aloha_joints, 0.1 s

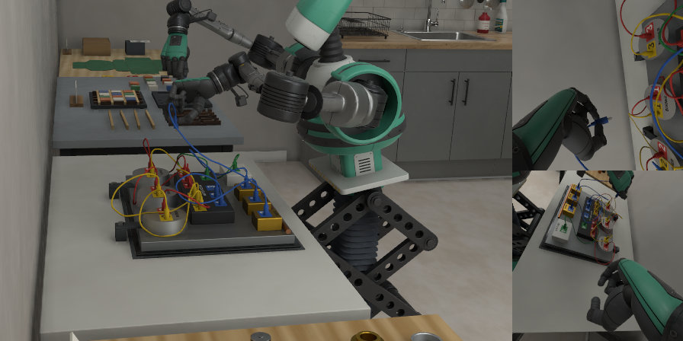R joints 115 85 -77 101 119 -100 -42, 408 -373 260, -14 -15 -98, 35 92 -19, 11, tips 17 28 106, 17 66 108, 7 43 74, -10 40 66, -22 39 59. L joints 114 37 -89 130 41 -96 30, 504 80 239, 54 57 -62, -75 66 -4, 1, tips 18 -34 107, 19 -56 108, 7 -44 64, -10 -43 57, -21 -41 52. Torso joints 193. Base. Camera 772 1915 680, -24 -93 -29, -97 24 4
[1.983, 0.647, -1.553, 2.269, 0.723, -1.678, 0.528, 0.01, 0.018, -0.034, 0.107, 0.019, -0.056, 0.108, 0.007, -0.044, 0.064, -0.010, -0.043, 0.057, -0.021, -0.041, 0.052, 2.004, 1.479, -1.347, 1.767, 2.085, -1.749, -0.728, 0.12, 0.017, 0.028, 0.106, 0.017, 0.066, 0.108, 0.007, 0.043, 0.074, -0.010, 0.040, 0.066, -0.022, 0.039, 0.059, 0.193, 0.000, 0.000, 0.000]

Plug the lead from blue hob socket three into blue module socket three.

[1.987, 0.651, -1.549, 2.283, 0.725, -1.688, 0.533, 0.00, 0.018, -0.038, 0.105, 0.019, -0.051, 0.106, 0.007, -0.044, 0.064, -0.010, -0.043, 0.057, -0.021, -0.041, 0.052, 2.008, 1.490, -1.343, 1.783, 2.089, -1.751, -0.722, 0.12, 0.017, 0.028, 0.106, 0.017, 0.067, 0.108, 0.007, 0.044, 0.074, -0.010, 0.040, 0.066, -0.021, 0.039, 0.059, 0.193, -0.036, 0.001, 0.000]
